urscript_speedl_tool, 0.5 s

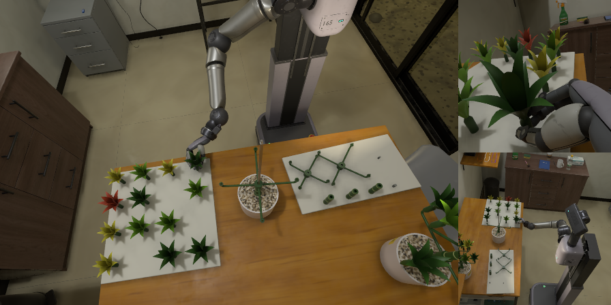R -186 764 354, 4 50 -86, -100 0 -4, 6, tips 12 29 105, 20 46 106, 5 49 105, -9 34 51. Base. Camera 807, -8 88 47, 100 9 0

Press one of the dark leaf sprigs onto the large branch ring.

speedl(in_tool([0.015, -0.001, -0.009, 0.00, 0.00, 0.00]), a=5)
rq_move(255)
set_thumb([0.000, 0.000, 0.000])
set_index([0.000, 0.000, 0.000])
set_middle([0.000, 0.000, 0.000])
set_ring([0.000, 0.000, -0.004])
set_base([0.000, 0.000, 0.000])
